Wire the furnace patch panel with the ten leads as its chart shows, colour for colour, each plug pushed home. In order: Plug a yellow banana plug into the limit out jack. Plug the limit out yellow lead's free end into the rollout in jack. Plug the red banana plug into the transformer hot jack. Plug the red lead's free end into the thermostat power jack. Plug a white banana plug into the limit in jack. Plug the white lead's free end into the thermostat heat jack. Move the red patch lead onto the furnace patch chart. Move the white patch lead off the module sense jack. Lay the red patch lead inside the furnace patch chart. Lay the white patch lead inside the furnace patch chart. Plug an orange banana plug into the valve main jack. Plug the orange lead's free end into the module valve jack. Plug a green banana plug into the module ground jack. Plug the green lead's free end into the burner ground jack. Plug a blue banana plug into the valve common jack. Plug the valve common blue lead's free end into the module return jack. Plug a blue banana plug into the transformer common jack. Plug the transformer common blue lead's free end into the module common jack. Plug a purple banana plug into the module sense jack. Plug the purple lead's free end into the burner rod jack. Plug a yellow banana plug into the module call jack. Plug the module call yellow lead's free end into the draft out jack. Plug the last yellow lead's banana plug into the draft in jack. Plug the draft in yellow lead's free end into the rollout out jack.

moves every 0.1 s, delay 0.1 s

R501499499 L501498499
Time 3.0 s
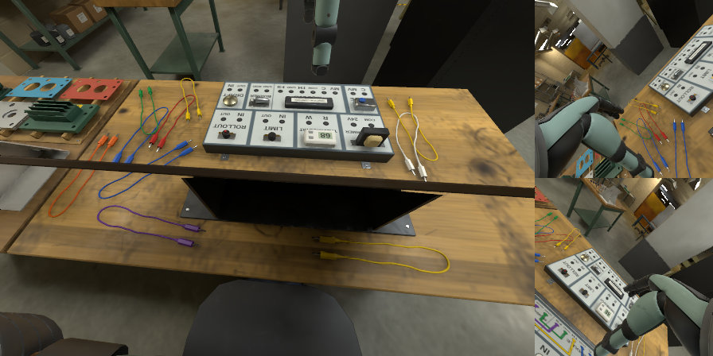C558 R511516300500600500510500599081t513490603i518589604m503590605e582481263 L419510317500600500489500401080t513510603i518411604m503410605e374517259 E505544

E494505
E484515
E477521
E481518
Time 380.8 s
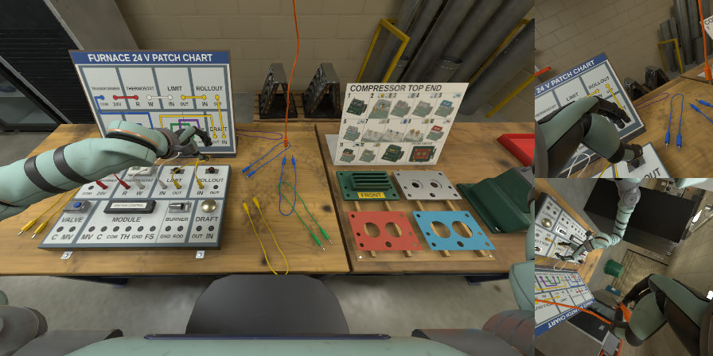C554 R517494348451547573417500445003t516527591i515547591m505538552e595523298 L458589342536592517504517402037t513485604i520436605m505436605e377561276 E500549

hold
hold
hold
Rt499507497
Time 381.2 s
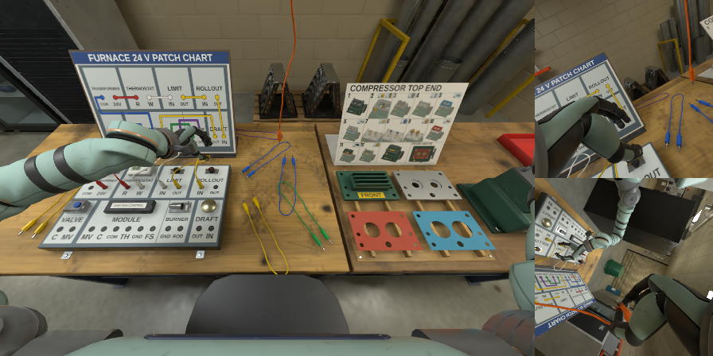C554 R517494348451547573417500445003t516527591i515547591m505538552e595523298 L458589342536592517504517402037t513485604i520436605m505436605e377561276 E500549

hold
hold
hold
hold
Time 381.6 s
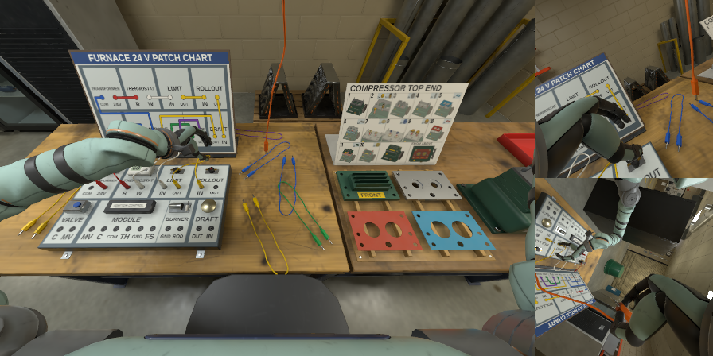C554 R517494348451547573417500445003t515527591i515548591m505538552e595523298 L458589342536592517504517402037t513485604i520436605m505436605e377561276 E500549

hold
hold
hold
hold
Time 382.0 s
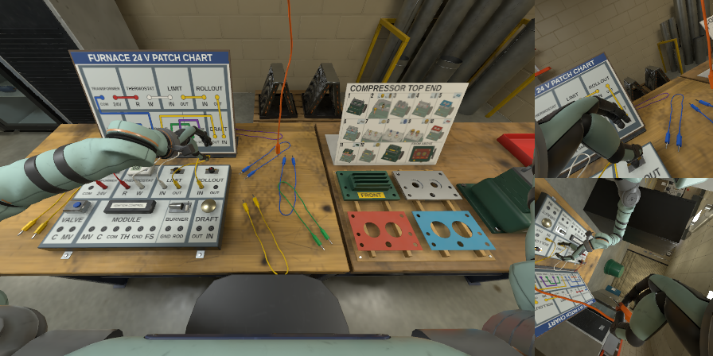C554 R517494348451547573417500445003t515527591i515548591m505538552e595523298 L458589342536592517504517402037t513485604i520436605m505436605e377561276 E500549

hold
hold
hold
hold
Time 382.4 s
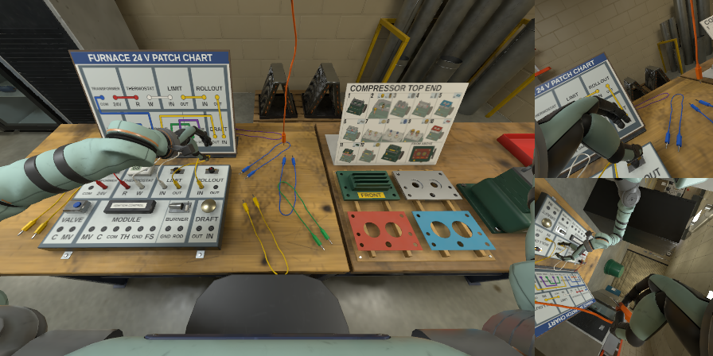C554 R517494348451547573417500445003t515527591i515548591m505538552e595523298 L458589342536592517504517402037t513485604i520436605m505436605e377561276 E500549

hold
hold
hold
hold
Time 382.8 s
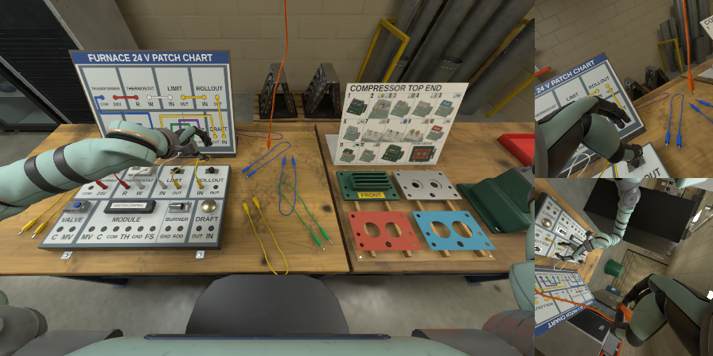C554 R517494348451547573417500445003t515527591i515548591m505538552e595523298 L458589342536592517504517402037t513485604i520436605m505436605e377561276 E500549

hold
hold
hold
hold
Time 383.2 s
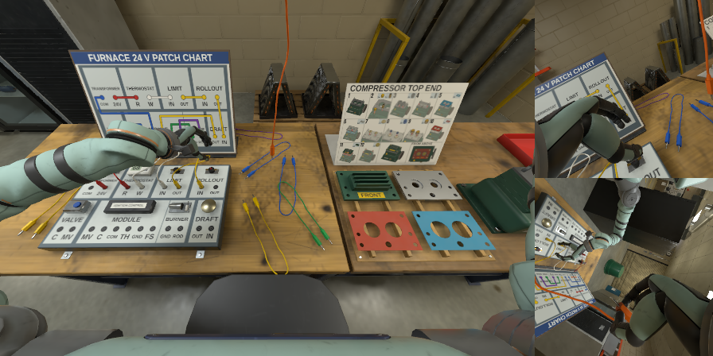C554 R517494348451547573417500445003t515527591i515548591m505538552e595523298 L458589342536592517504517402037t513485604i520436605m505436605e377561276 E500549

hold
hold
hold
hold
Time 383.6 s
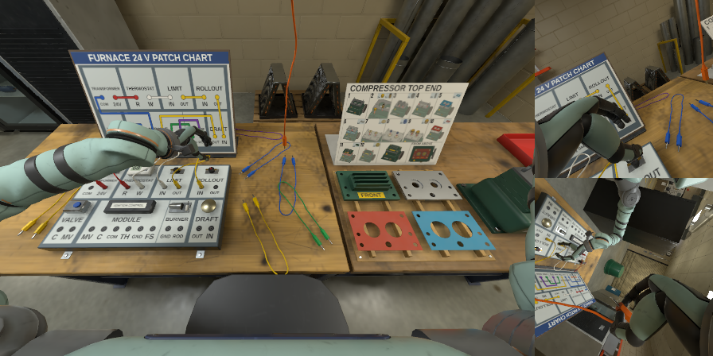C554 R517494348451547573417500445003t515527591i515548591m505538552e595523298 L458589342536592517504517402037t513485604i520436605m505436605e377561276 E500549

hold
hold
hold
hold
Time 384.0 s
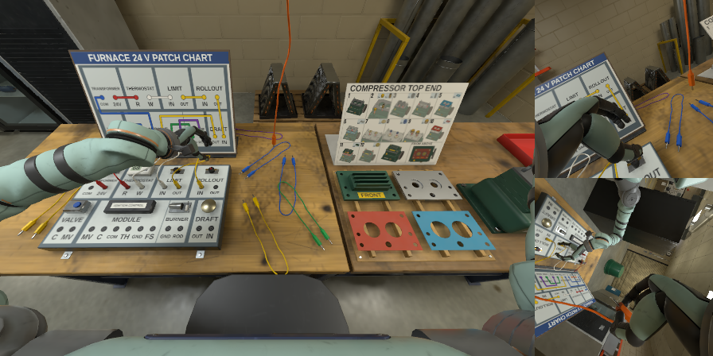C554 R517494348451547573417500445003t515527591i515548591m505538552e595523298 L458589342536592517504517402037t513485604i520436605m505436605e377561276 E500549

hold
hold
hold
hold
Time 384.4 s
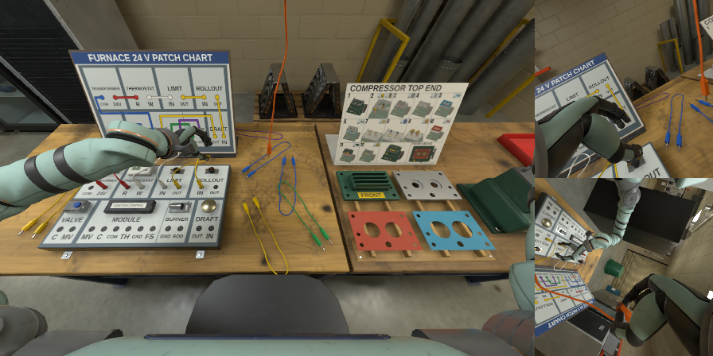C554 R517494348451547573417500445003t515527591i515548591m505538552e595523298 L458589342536592517504517402037t513485604i520436605m505436605e377561276 E500549

hold
hold
hold
hold
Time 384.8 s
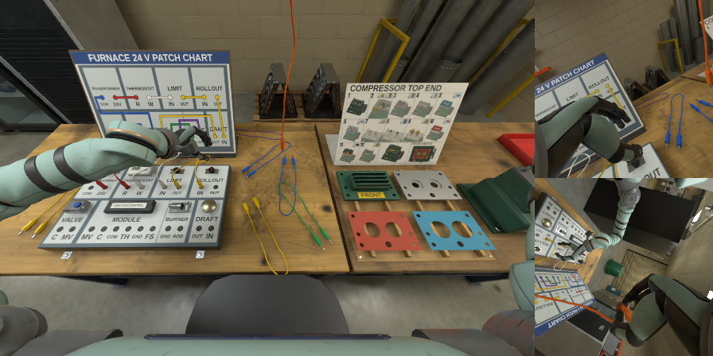C554 R517494348451547573417500445003t515527591i515548591m505538552e595523298 L458589342536592517504517402037t513485604i520436605m505436605e377561276 E500549

hold
hold
hold
hold
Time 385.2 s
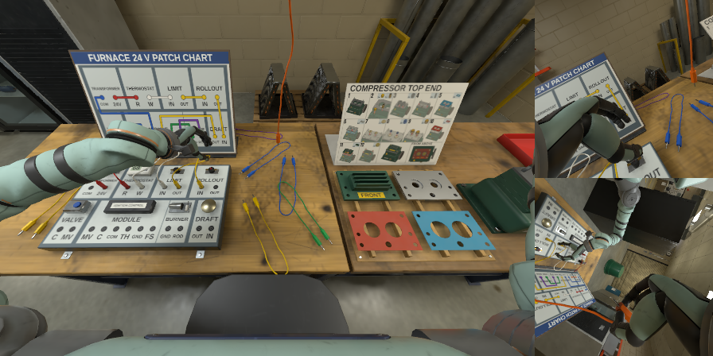C554 R517494348451547573417500445003t515527591i515548591m505538552e595523298 L458589342536592517504517402037t513485604i520436605m505436605e377561276 E500549

hold
hold
hold
hold
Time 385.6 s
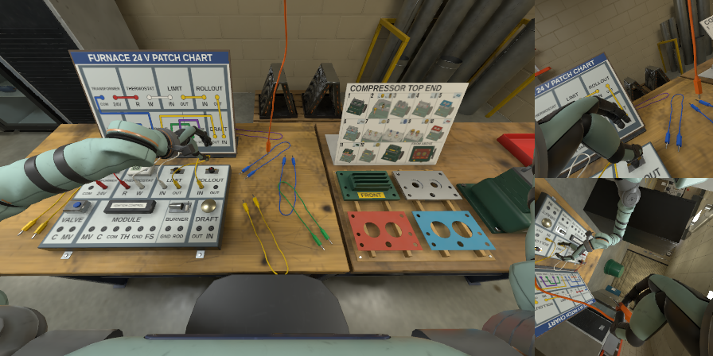C554 R517494348451547573417500445003t515527591i515548591m505538552e595523298 L458589342536592517504517402037t513485604i520436605m505436605e377561276 E500549

hold
hold
hold
hold
